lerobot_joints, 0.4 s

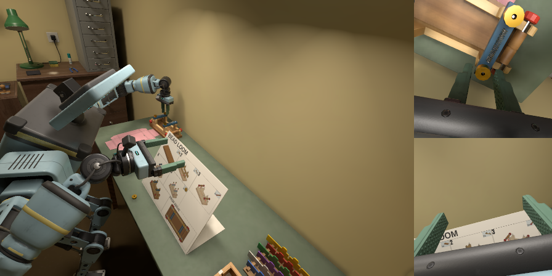R joints 33 95 35 133 66 -38 -130, 505 -313 383, 94 35 -7, 35 -94 -3, 110. L joints 132 67 -85 84 -88 103 -122, 532 488 118, 0 -1 -100, -66 75 -1, 32. Torso joints 296. Base. Camera 459 -808 770, 25 80 -55, 97 -23 11
{"right_j1.pos": 33.1, "right_j2.pos": 94.8, "right_j3.pos": 35.1, "right_j4.pos": 132.7, "right_j5.pos": 65.7, "right_j6.pos": -37.8, "right_j7.pos": -130.1, "right_grip.pos": 100, "left_j1.pos": 132.3, "left_j2.pos": 67.2, "left_j3.pos": -84.8, "left_j4.pos": 83.8, "left_j5.pos": -87.9, "left_j6.pos": 102.9, "left_j7.pos": -122.0, "left_grip.pos": 29, "t1.pos": 296.5, "forward.pos": 0.0, "left.pos": 0.0, "turn_left.pos": 0.0}

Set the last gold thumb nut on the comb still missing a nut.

{"right_j1.pos": 33.2, "right_j2.pos": 94.7, "right_j3.pos": 35.1, "right_j4.pos": 132.7, "right_j5.pos": 65.8, "right_j6.pos": -37.8, "right_j7.pos": -130.2, "right_grip.pos": 100, "left_j1.pos": 134.5, "left_j2.pos": 66.2, "left_j3.pos": -83.5, "left_j4.pos": 83.3, "left_j5.pos": -87.3, "left_j6.pos": 106.2, "left_j7.pos": -120.9, "left_grip.pos": 40, "t1.pos": 296.5, "forward.pos": -0.1, "left.pos": -0.2, "turn_left.pos": 0.0}
